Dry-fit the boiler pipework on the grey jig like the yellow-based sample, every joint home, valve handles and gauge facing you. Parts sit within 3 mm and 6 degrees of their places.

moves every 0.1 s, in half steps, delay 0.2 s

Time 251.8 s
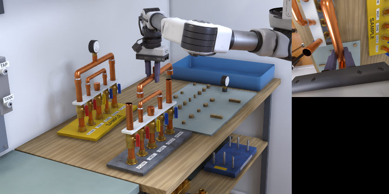C520 R501636667500600498410501544021e537578586

R487466397497504500500
R488470396497504500500
R487472397500504500500
R487474400500504500500
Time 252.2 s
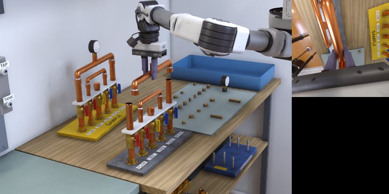C520 R499628645500600497412501548021e549576572

R487482410498504501500
R493496437
R497508466
R497508487
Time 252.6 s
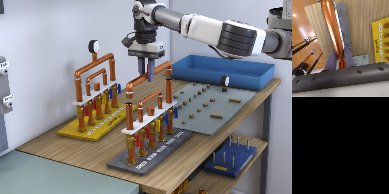C520 R497625626499600497414501550021e559576564

hold
R500500500
hold
hold
R500502500
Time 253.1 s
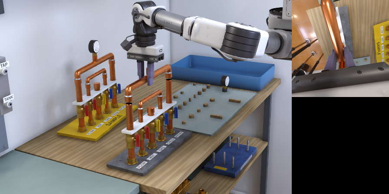C520 R496626624499600496414501550021e559577563

R500506500499500498500
R503506500
hold
R500500500
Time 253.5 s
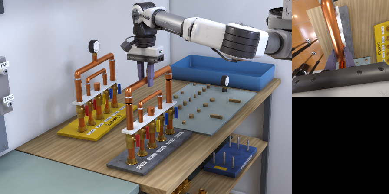C520 R496627624500600496414502550021e559577563

hold
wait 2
R500502500
R500508500
R500510500
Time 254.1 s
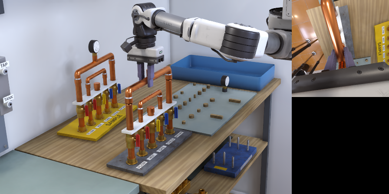C520 R496627624500600496414502550021e559577563

R500508500
hold
hold
hold
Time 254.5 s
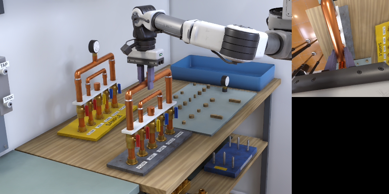C520 R496629624500600496414502550021e559578563

R501506502
R501512502
R500516500
R500514500
hold
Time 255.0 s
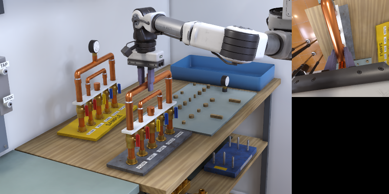C520 R496632625500600496414502550021e559579563

R502504499
hold
hold
R500506500500500500514
hold
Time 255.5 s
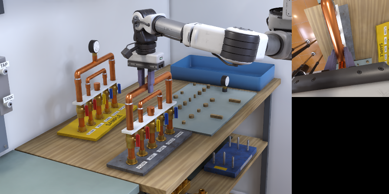C520 R496632624499600496414501551021e559580563

hold
hold
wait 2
R500496500
R500476500
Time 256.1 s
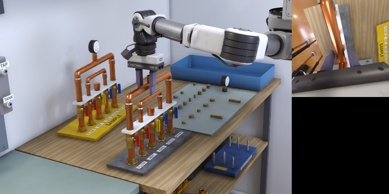C520 R496633625499600496414502551035e559580562

R501454502500502500500
R504436505500506500500
R509430513500510500500
R519438534502514499500
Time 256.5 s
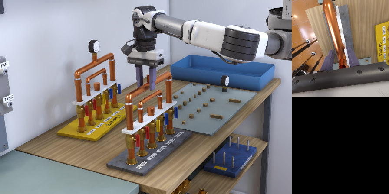C520 R497624625499600496415502552035e559576563

R531452553500516497529
R543476574499520498500
R552498587500522500500
R556516592502524499500
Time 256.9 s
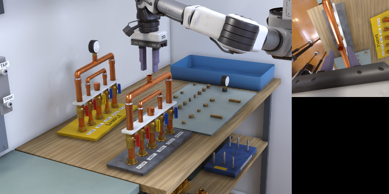C520 R503614635500600496422502562035e557570567

R555526590502526499500
R555532590502528499500
R555534590500528497500
R555534590500528497500
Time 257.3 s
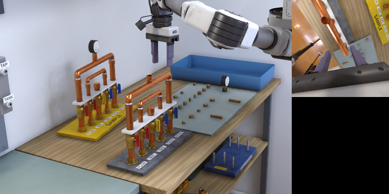C520 R514619655499600496435502576064e549571575

R555534590502528499500
R554534589502530499500
R554534589502530499500
R554534589502530499500
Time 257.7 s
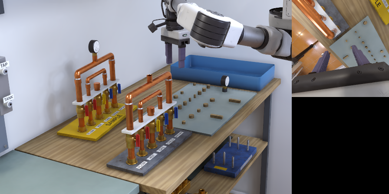C520 R524625672499600497450503587064e538572588

R555534590502530499500
R555532590502530499500
R554532591502530499500
R552534590502530499500
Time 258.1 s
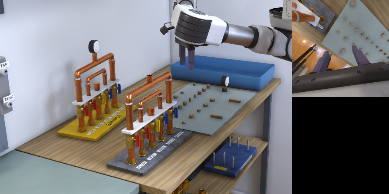C520 R537633694500600497474503597064e528575607

R554534589502532499500
R554532589502532499500
R554534589500530500500
R552534590500528500500
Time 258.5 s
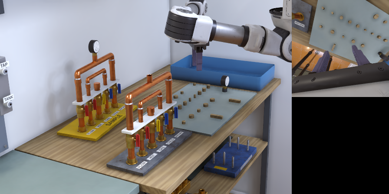C520 R547640712500600497494503600064e523578629

R554532589502528499500
R554532589503528500500
R554534589503528500500
R554534591503526500500
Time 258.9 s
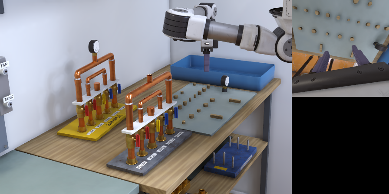C520 R560648733500600497518503598064e524583653

R554534591502526499500
R552534590502524499500
R552534587502524499500
R549536583503522500500
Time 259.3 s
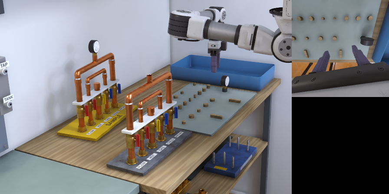C520 R570655751500600498535502594064e531588674

R543536574503518500500
R529534549501512502500
R514528525
R504516510
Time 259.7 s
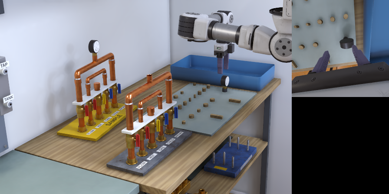C520 R580663767500600498549502587064e540593689

R500504503502500499500
hold
hold
R502526499
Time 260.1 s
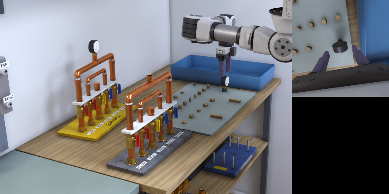C520 R581666769500600498550501587064e541595690

R502550499
R500556500
R499548498
R500536500
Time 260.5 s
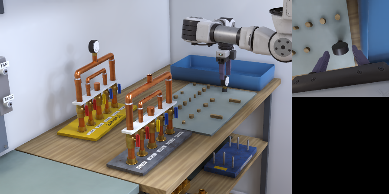C520 R581672769500600498550501587064e541599691

R500526500
R500514500
R500506500500502500500
hold
